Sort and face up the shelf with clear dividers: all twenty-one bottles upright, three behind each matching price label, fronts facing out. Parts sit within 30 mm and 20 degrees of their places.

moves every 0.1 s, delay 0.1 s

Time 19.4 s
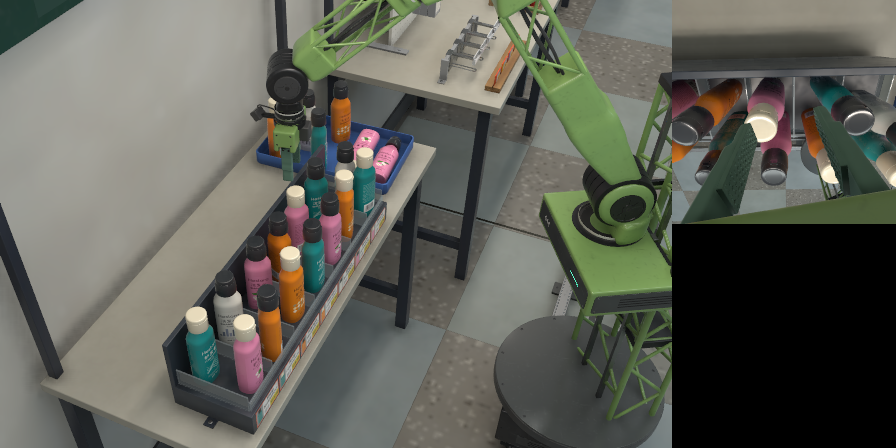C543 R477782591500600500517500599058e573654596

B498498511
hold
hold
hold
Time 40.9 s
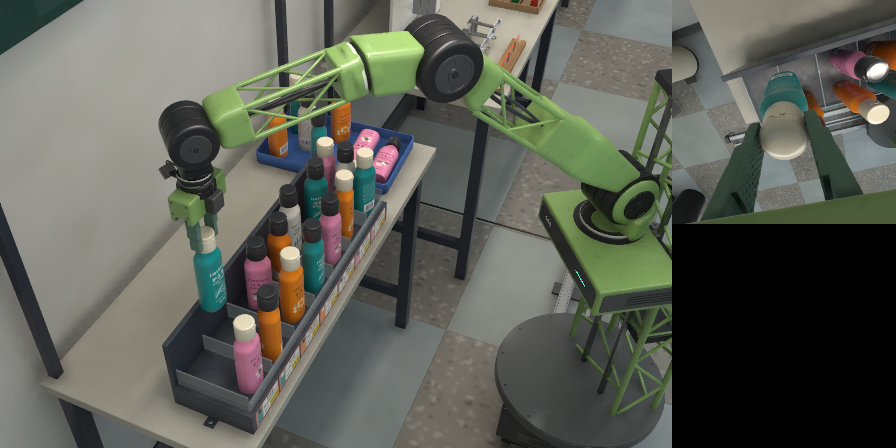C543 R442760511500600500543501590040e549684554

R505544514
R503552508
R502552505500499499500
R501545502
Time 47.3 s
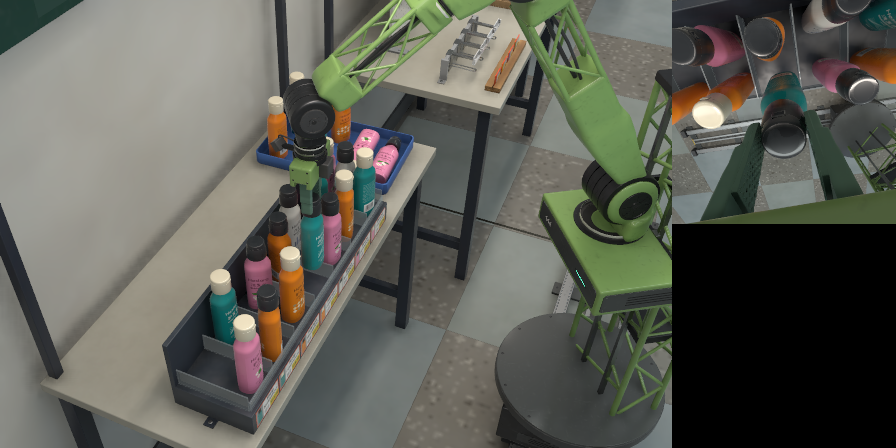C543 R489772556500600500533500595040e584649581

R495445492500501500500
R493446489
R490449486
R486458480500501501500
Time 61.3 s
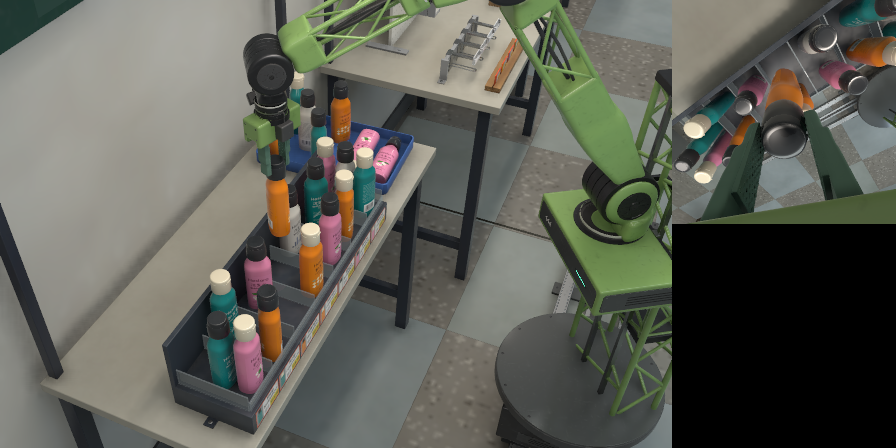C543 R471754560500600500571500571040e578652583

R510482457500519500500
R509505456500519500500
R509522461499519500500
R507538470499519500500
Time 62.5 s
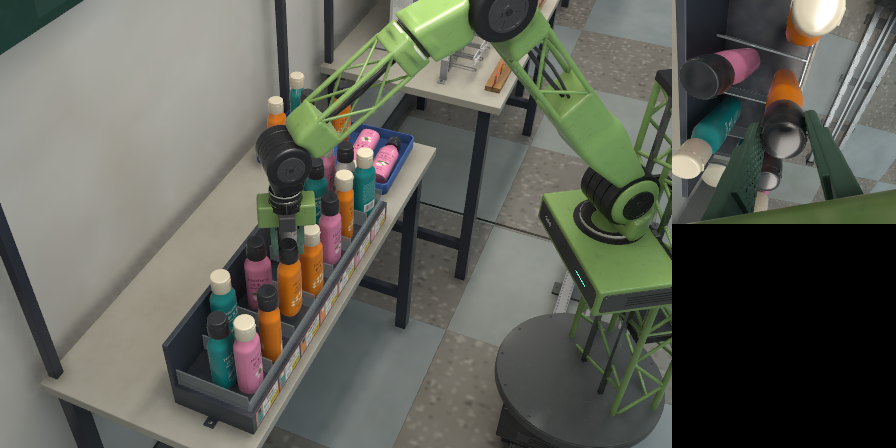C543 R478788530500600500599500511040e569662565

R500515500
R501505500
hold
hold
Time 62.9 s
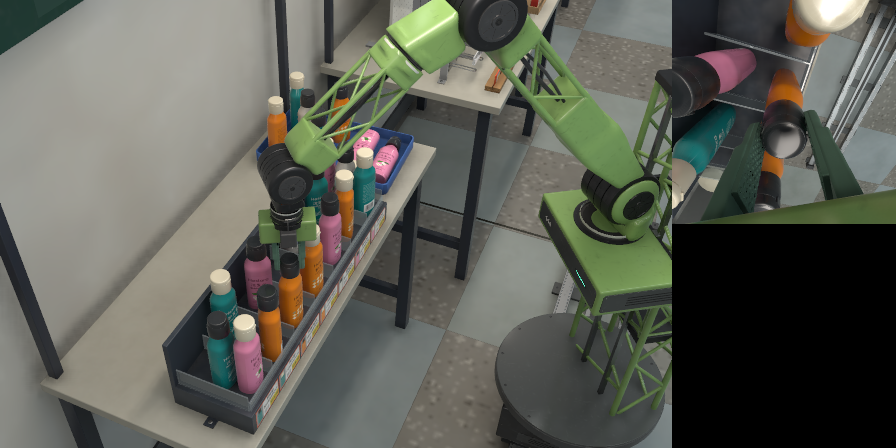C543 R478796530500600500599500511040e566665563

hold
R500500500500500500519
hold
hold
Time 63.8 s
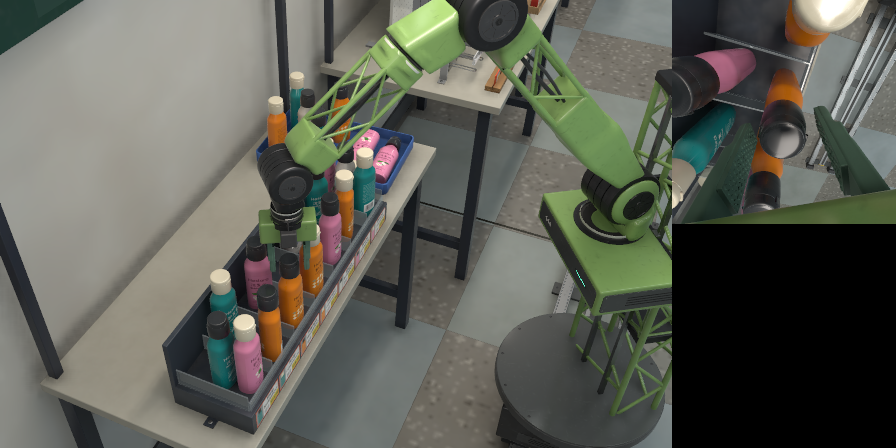C543 R478796530500600500599500511059e566664563

R501475503
R501473507
R503479521
R505488537500501500500
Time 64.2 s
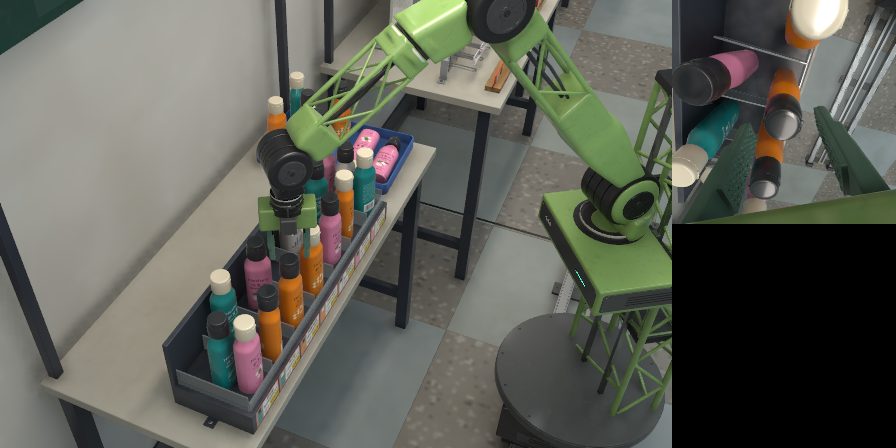C543 R479787531500600500599500511059e570661565

R506496549
R508498554
R509499556
R509500556500501500500
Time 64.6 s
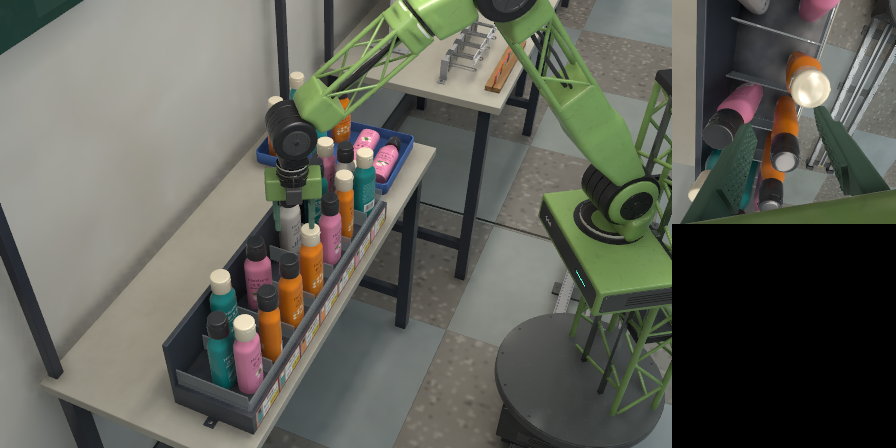C543 R481784551500600500600500510059e574656576

R508500556
R508500556
R508500556501501499500
R509500556
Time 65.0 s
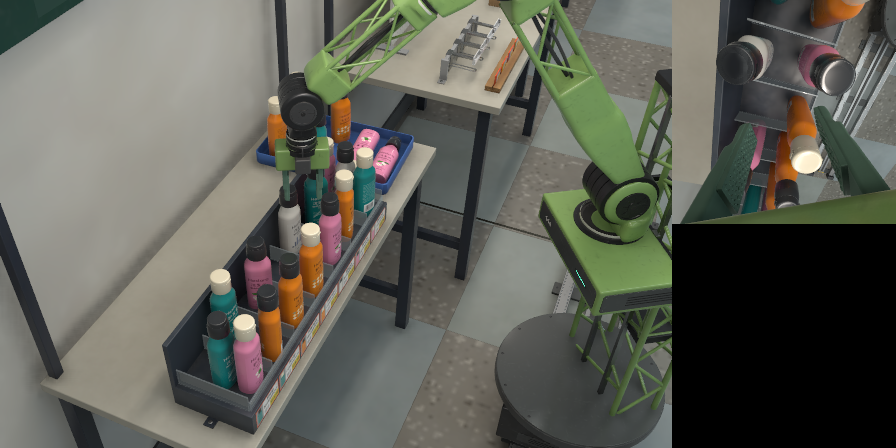C543 R484784575500600499600501509059e577652589

R508500556
R508500554500501500500
R507500547
R505500538
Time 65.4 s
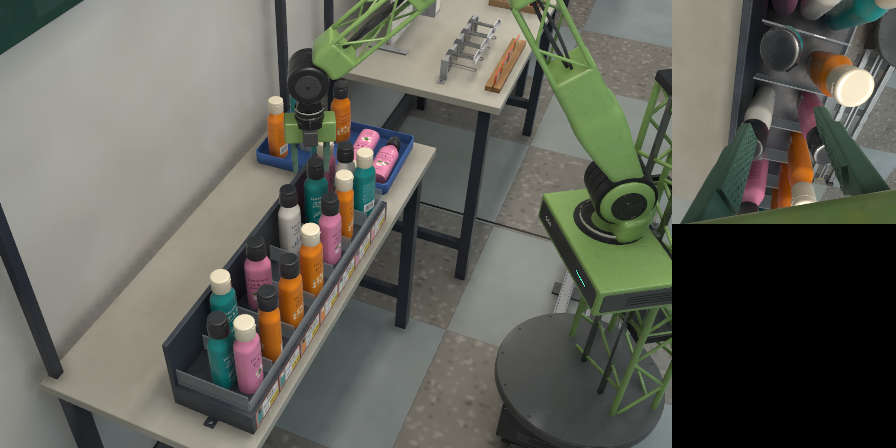C543 R488784602500600499600500507059e580650603

R504500526501500500500
R503500517
hold
R500500502
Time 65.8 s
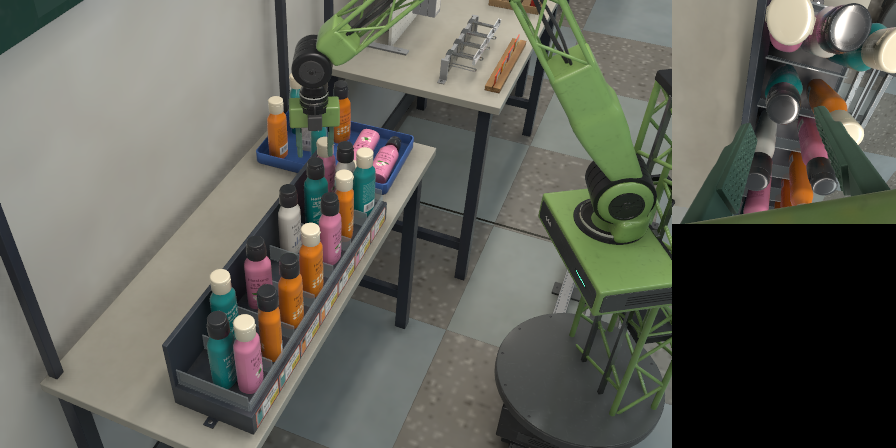C543 R490784612500600500600500507059e581649607

hold
hold
R500506500
R500514500
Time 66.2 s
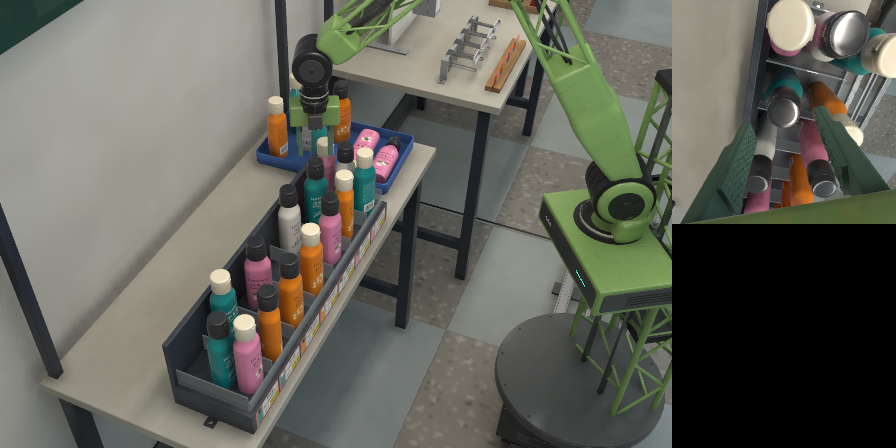C543 R489784612500600500600500507059e581649607

R500523500
R500527500
R500523500
R500514500
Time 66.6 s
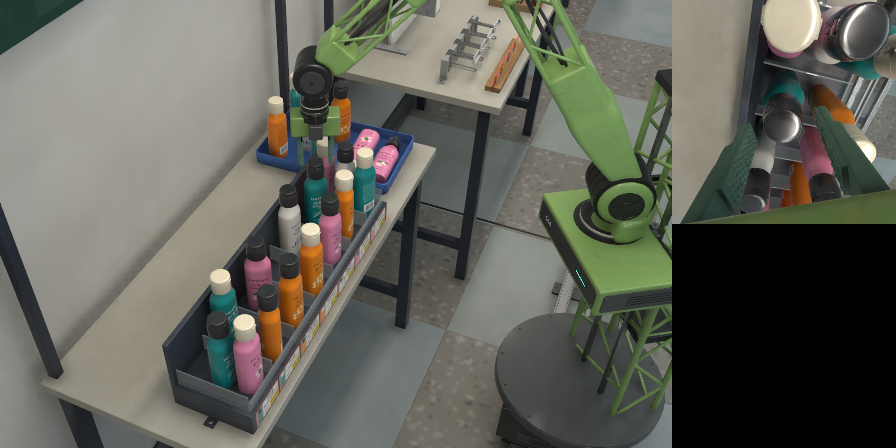C543 R490792612500600500600500507059e576652607

R500505500
hold
hold
R500500500500500500472
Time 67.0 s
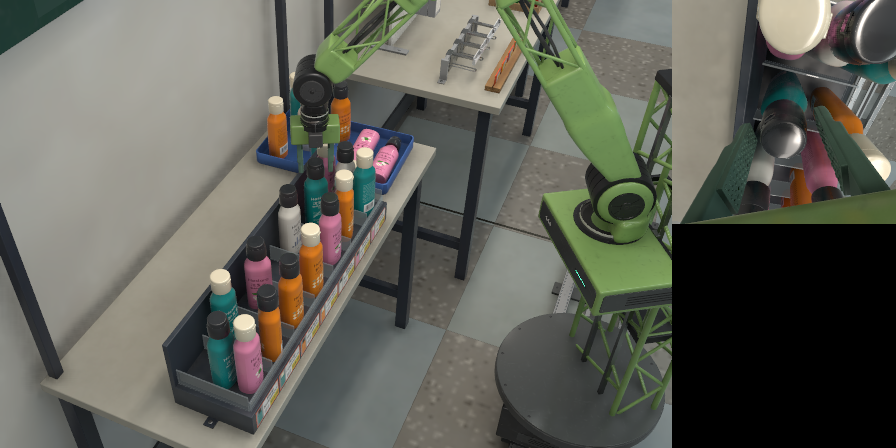C543 R489796612500600500600500507059e574654607

hold
hold
hold
hold
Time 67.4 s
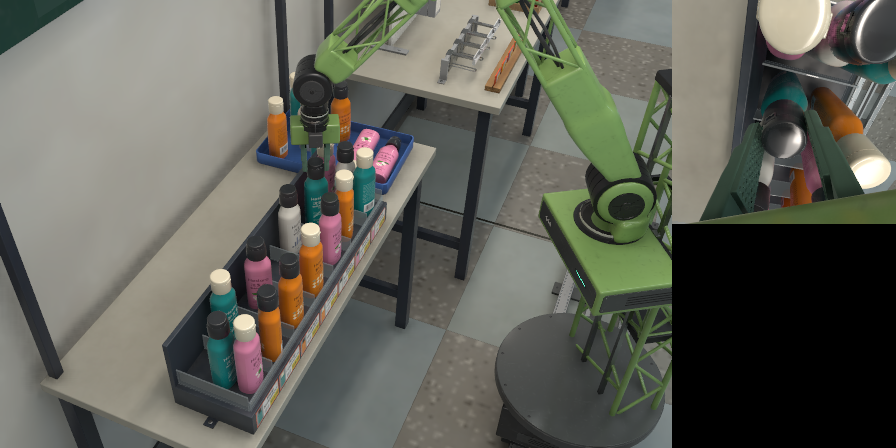C543 R489796612500600500600500507040e574654607

hold
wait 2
R500492500
R500483500
R500468499
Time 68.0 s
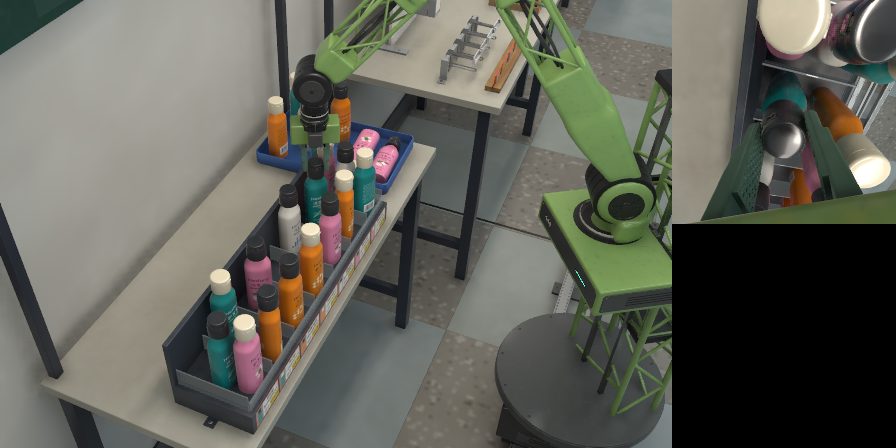C543 R489794612500600500600500507039e575653607

R499455498
R499447497
R497446495500499501500
R495446492500497501500
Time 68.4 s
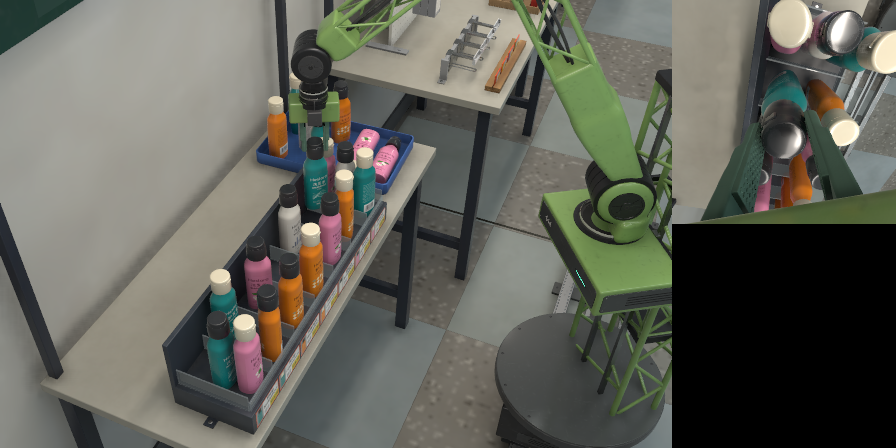C543 R489778611500600500600500507039e583648607

R494446488500497500500
R493448484500496500500
R490450481500495500500
R487454475500495501500
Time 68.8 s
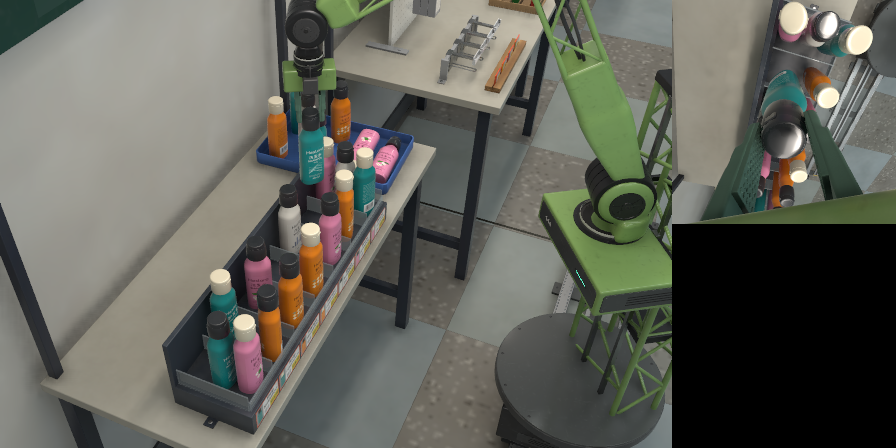C543 R487755606500600500599500512039e592643604

R483462468500494501500
R482473463500494500500
R481483460500494500500
R478492457500494500500
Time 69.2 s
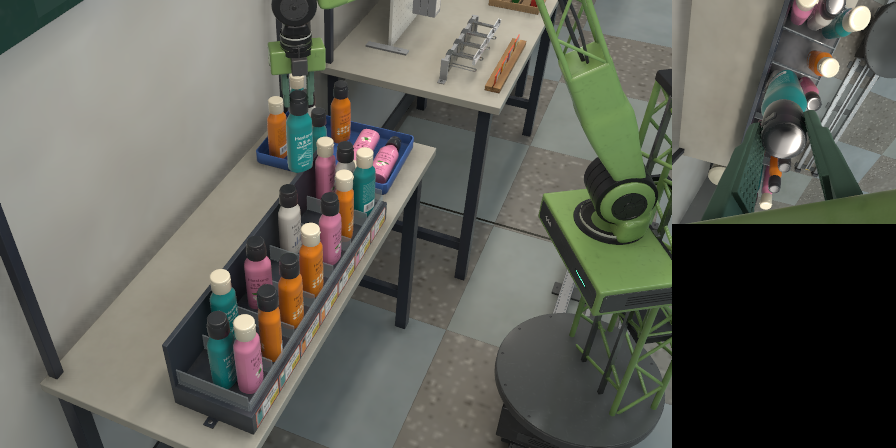C543 R481738593500600500598500520039e592643599

R477497453500493500500
R476500451500493500500
R476500450500494501500
R476499451499494501500
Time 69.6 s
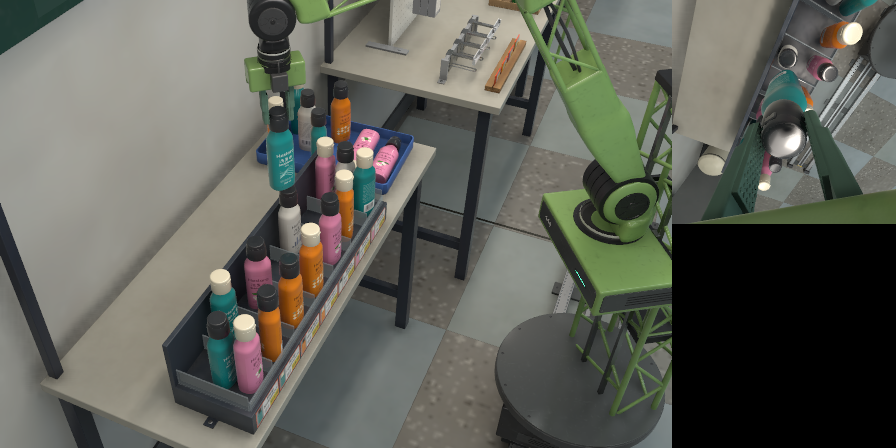C543 R471737573501600501595499530039e583649590

R476499451499493500500
R476500451500493500500
R476500450500493500500
R476499451500494500500
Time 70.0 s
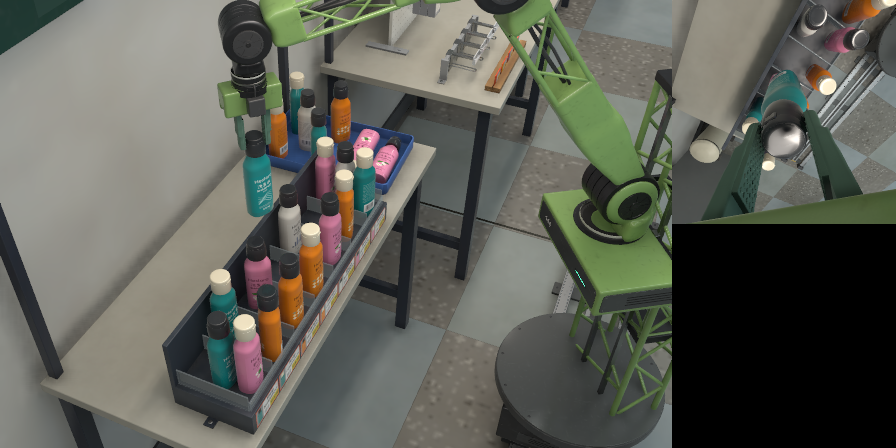C543 R461737552500600500592500539039e572657579

R475500452500494500500
R476500451500493501500
R476500451499493501500
R476501451499494500500
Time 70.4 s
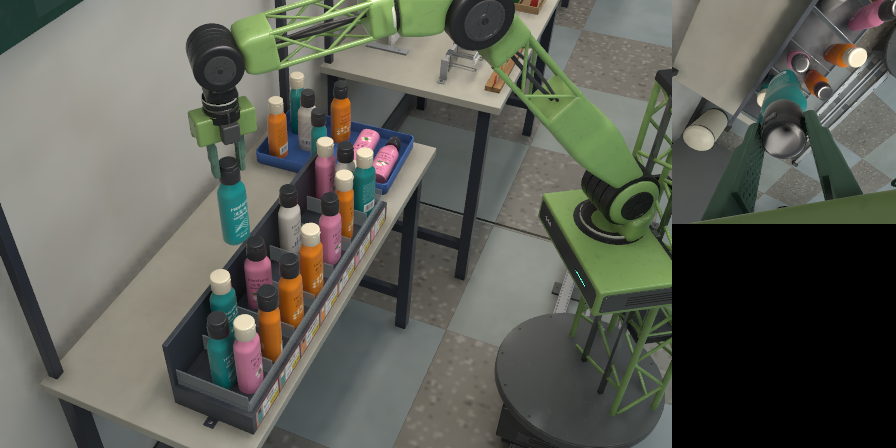C543 R451737530500600500588500548039e560668566

R476504451500494500500
R477510452500493500500
R478517455500493500500
R481529462500493501500
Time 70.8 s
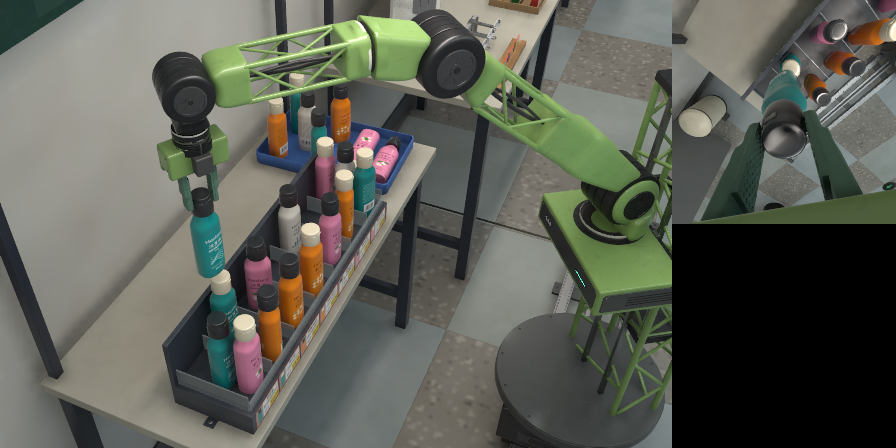C543 R441739509500600500582500557039e547686553

R485539469500494501500
R492545481500494500500
R495551492500494500500
R500553498500495500500
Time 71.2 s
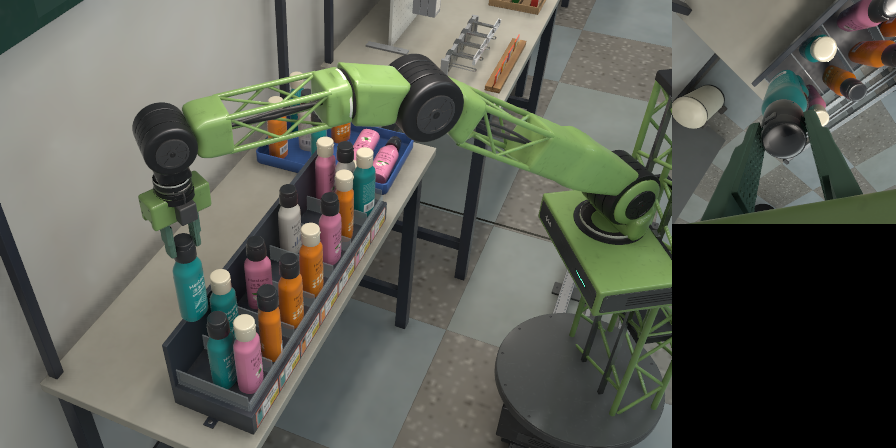C543 R434755495500600500577500564039e539700543

R501552500500497500500
R501553501500498499500
R501551501500498499500
R501544501
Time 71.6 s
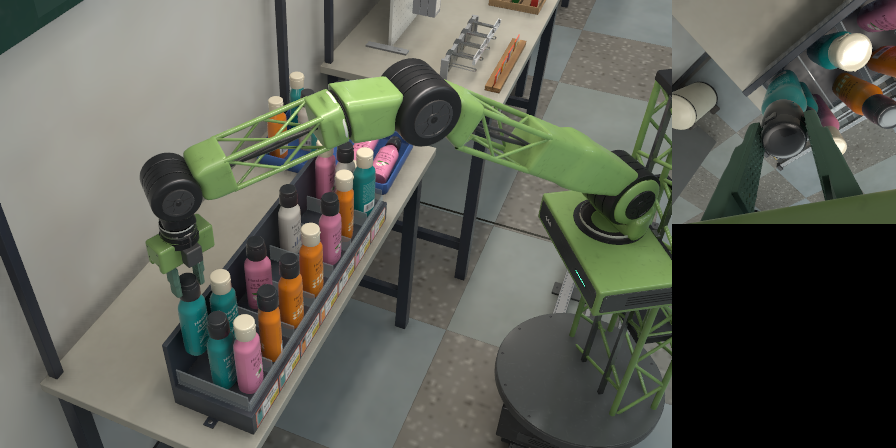C543 R434778495500600500573500569039e538702543

R501535500
R500523501
R500514500
R500505500
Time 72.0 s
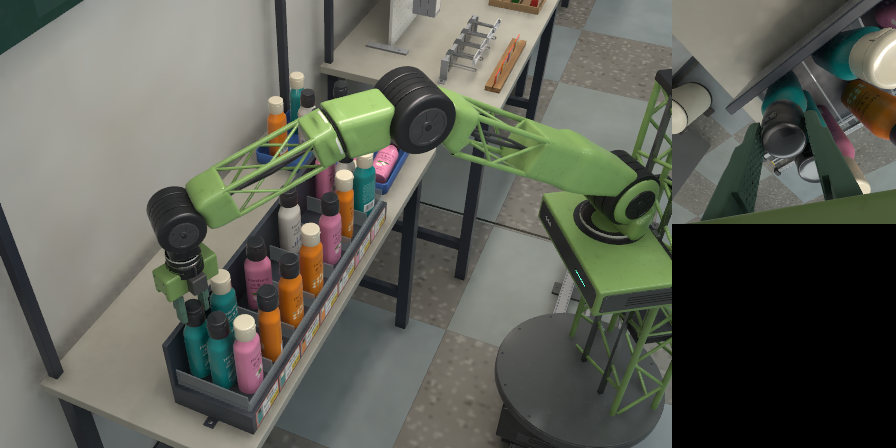C543 R434795495500600500572500569039e536705542

hold
hold
R500500500500500500519
hold
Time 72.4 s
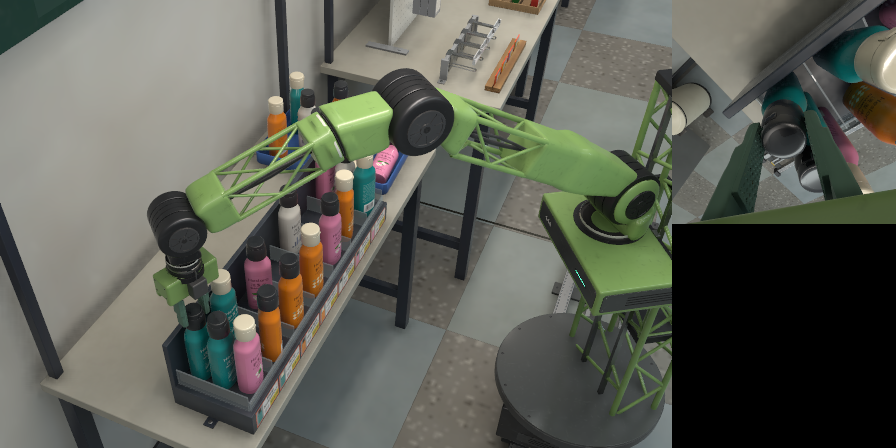C543 R434796495500600500572500569039e536706542

hold
hold
hold
hold
R500492500
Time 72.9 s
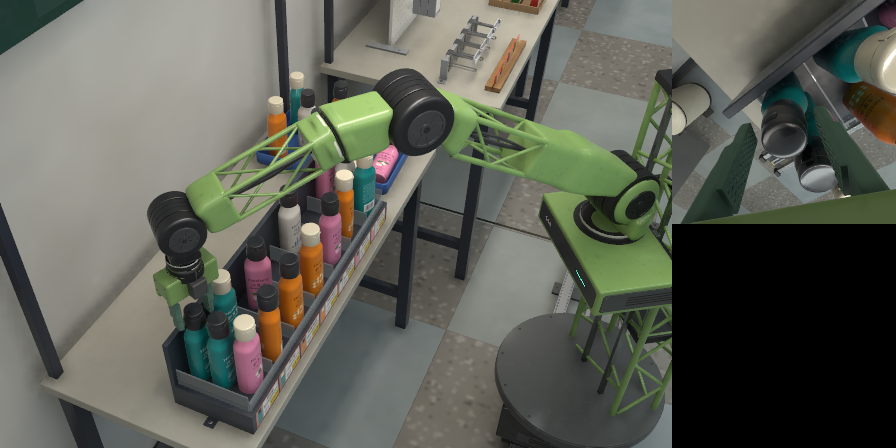C543 R434796495500600500572500569058e536706541

R500484500
R501475501500501500500
R502473503500502500500
R508478514500504500500
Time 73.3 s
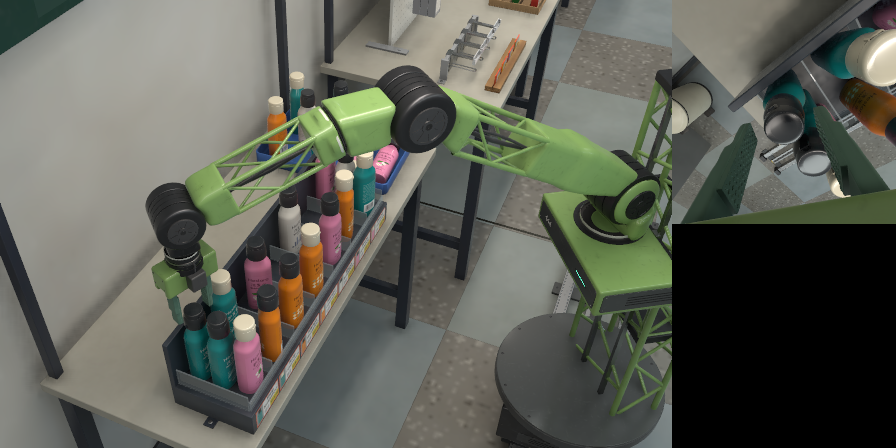C543 R434790495500600500572500569058e537704542

R515485526500506500500
R521490538500507500500
R525494545500508500500
R527498549500509500500
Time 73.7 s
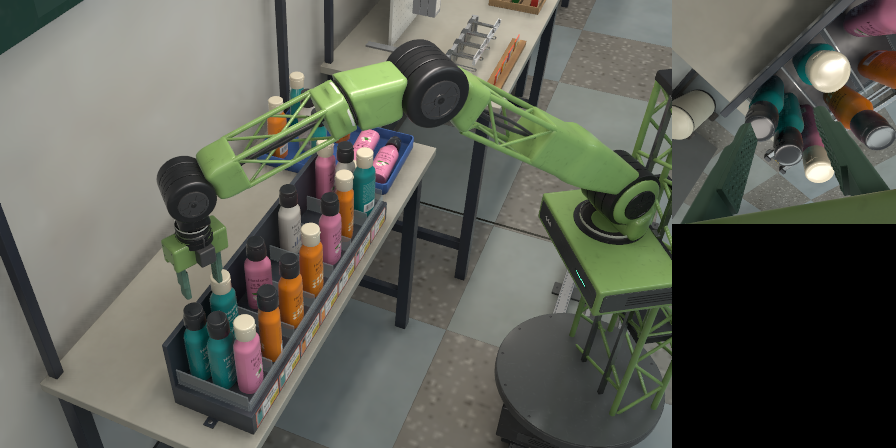C543 R441783508500600500579500562058e546688552

R527499549500509500500
R527500549500508500500
R527500547500508499500
R524500541500506499500
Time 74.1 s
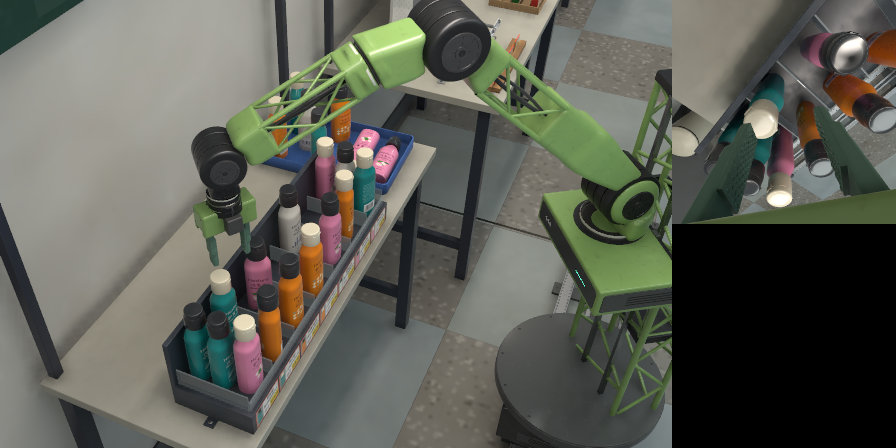C543 R453783529499600500586501551058e555673565

R518502534500504500500
R512503523501502500500
R508503514
hold
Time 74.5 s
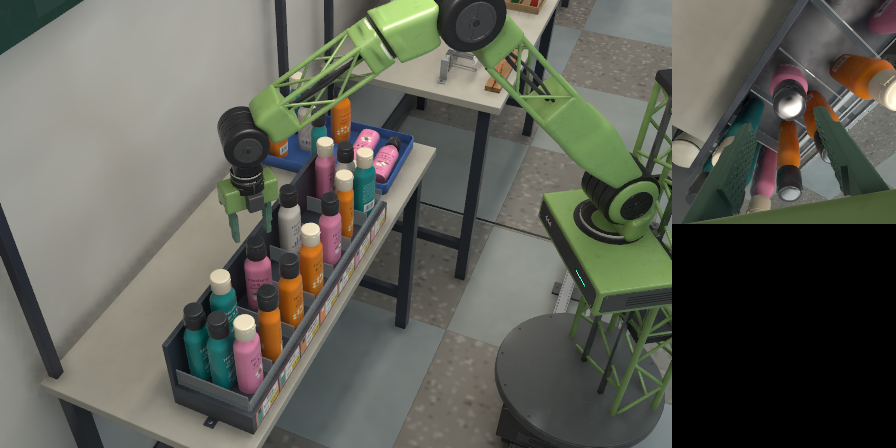C543 R459783541499600500589501547058e559668570

R501500502
hold
hold
R500507500
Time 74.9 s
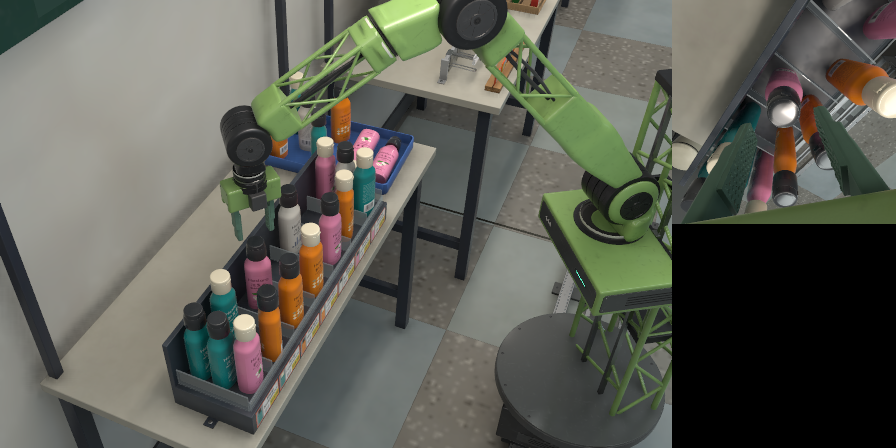C543 R460784543500600500589500547058e559668571

R500515500
R500523500
R500526500
R500522500
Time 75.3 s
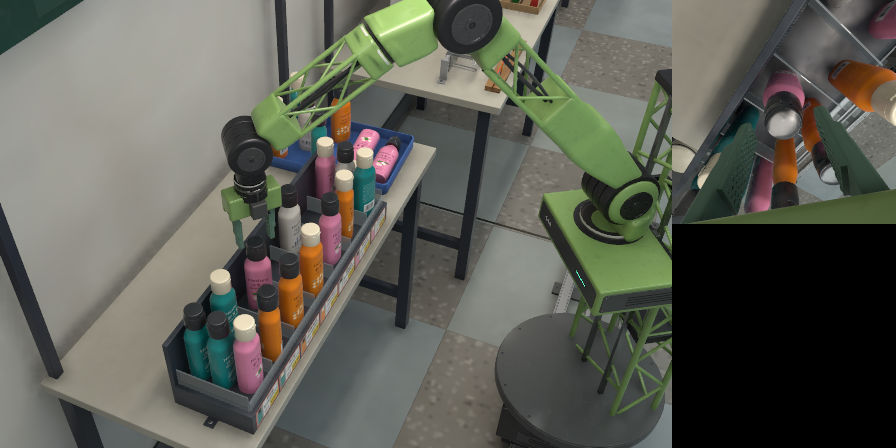C543 R460791543500600500589500547058e557670570

R500515500
R500506500
hold
hold
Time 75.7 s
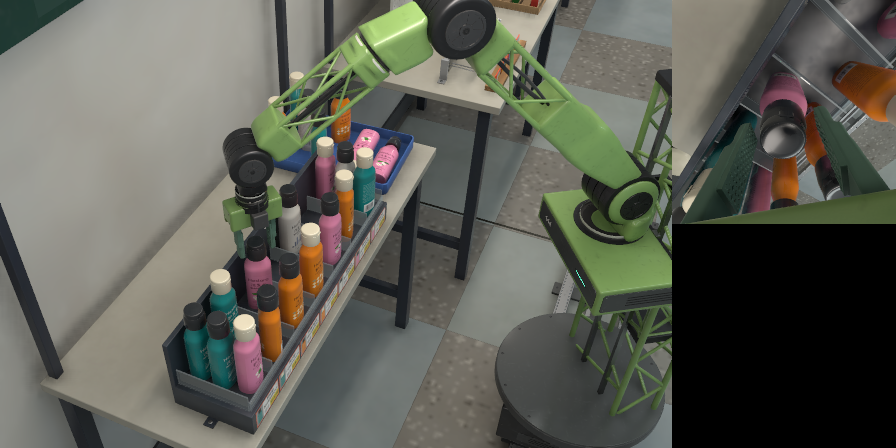C543 R460796543500600500589500547058e555672570

R500499500500501500472
hold
R500500500
hold
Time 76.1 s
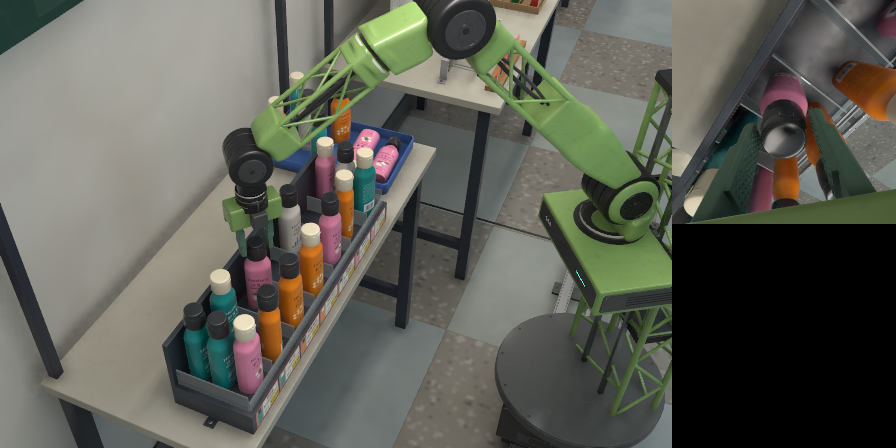C543 R460796543500600500589500546042e555672570

hold
hold
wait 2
R500492500
R500483500
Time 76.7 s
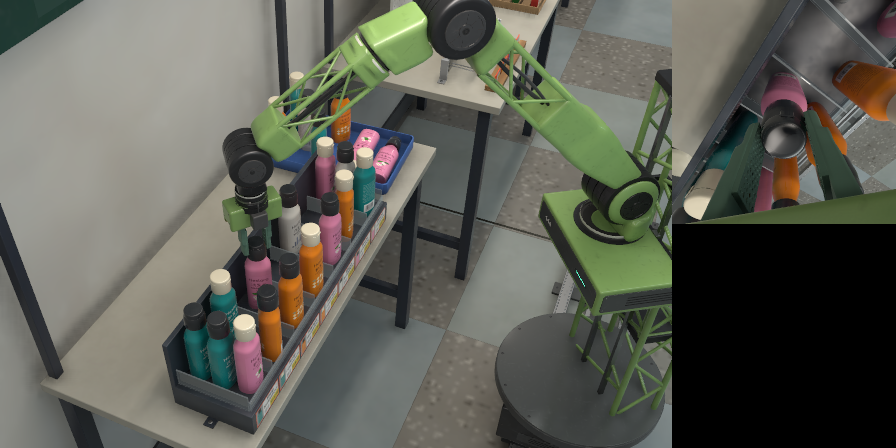C543 R460796543500600500589500546039e555672570

R501466501
R501453503499499500500
R502446506499497500500
R503444509500496500500
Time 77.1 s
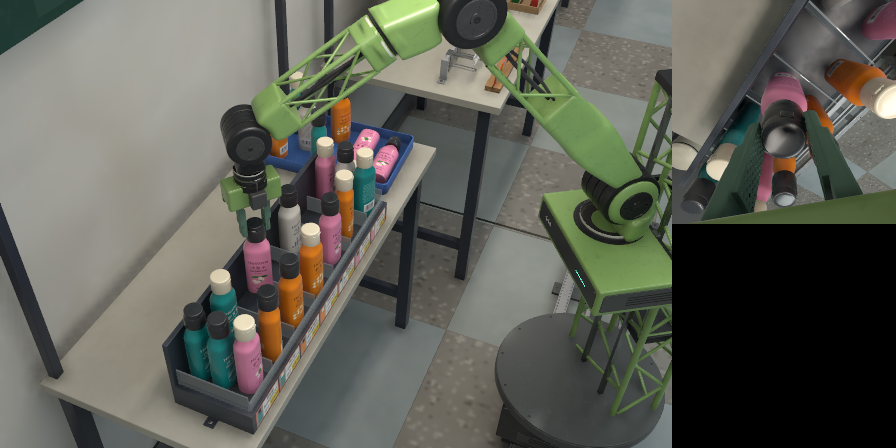C543 R460780544500600500588500547039e559668571

R506445513501493500500
R507446518500489501500
R509450524499487501500
R511454530500485500500
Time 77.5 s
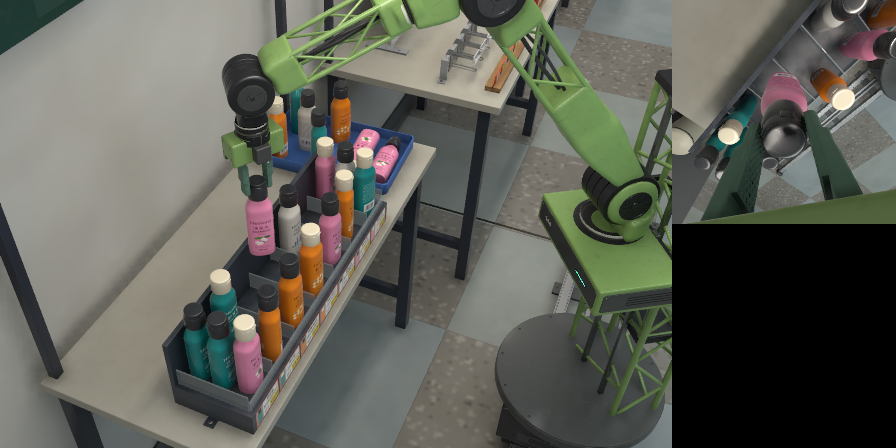C543 R463757550500600500582500558039e568660576

R514461536500484500500
R516468541500484500500
R518478548500485500500
R519487551501485500500
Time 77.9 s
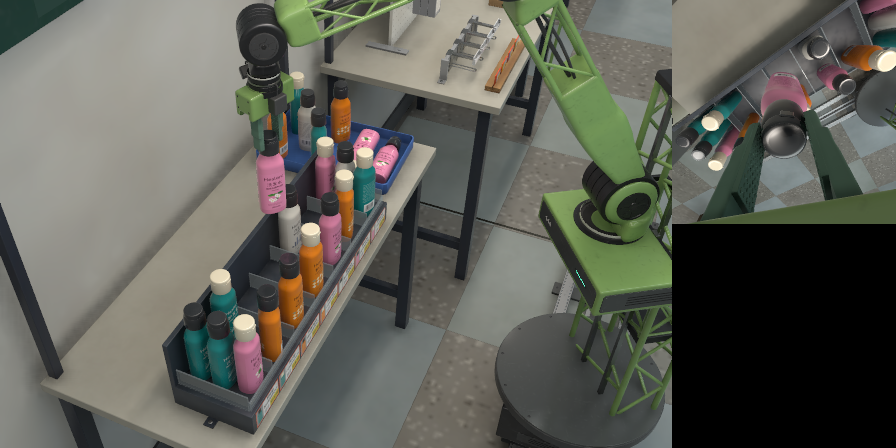C543 R470741569500600500564500577039e581650588

R520494552500485500500
R521497551500484500500
R519501549500485500500
R517505545501486500500
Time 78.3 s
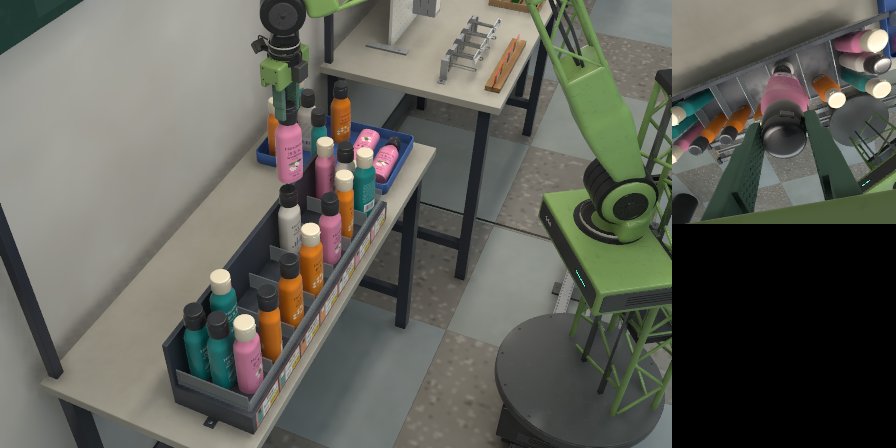C543 R477740589500600499547501588039e588646596

R514519537501487500500
R512533530500486500500
R508545521500485499500
R506551516500485499500
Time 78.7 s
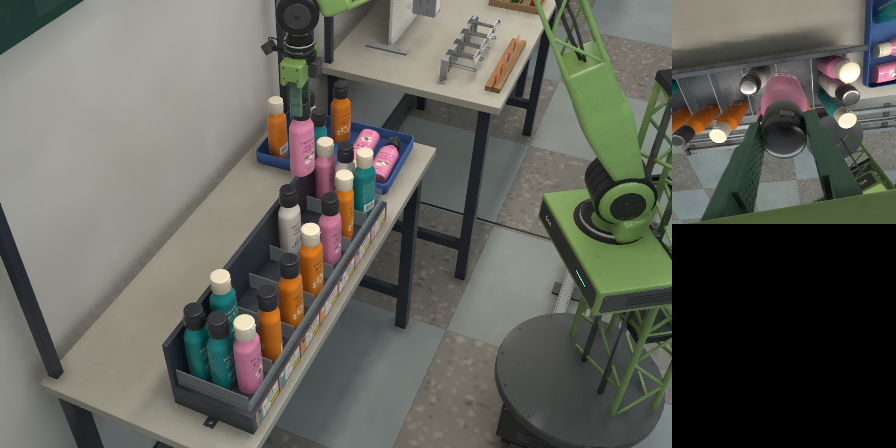C543 R483753605500600500524500597039e590644604

R504554510500486500500
R504554508500487500500
R503554505500490499500
R502552503500494499500
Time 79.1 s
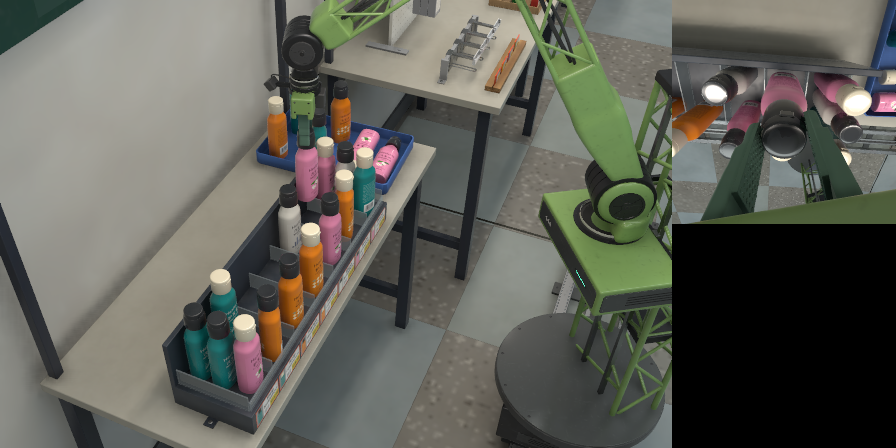C543 R485774609500600500507500600039e583648605

R501546501500497500500
R501537500
R500525500
R500515500
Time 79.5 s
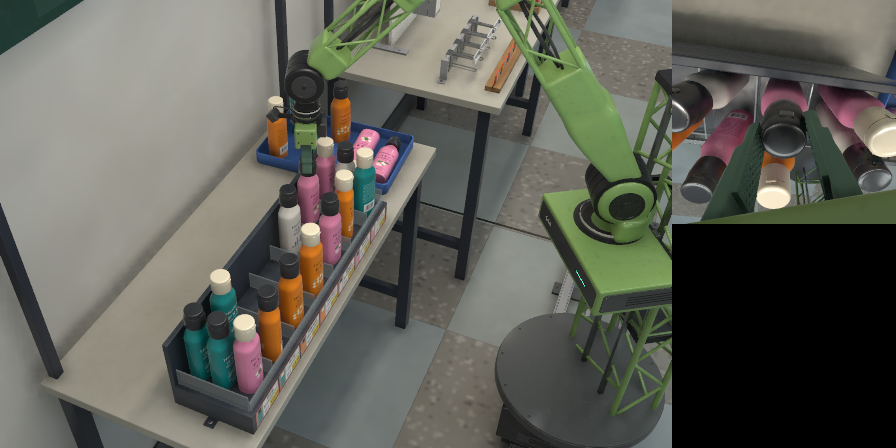C543 R485794609500600500503500600039e573654606

R501505500
hold
hold
R500500500500499500519
hold
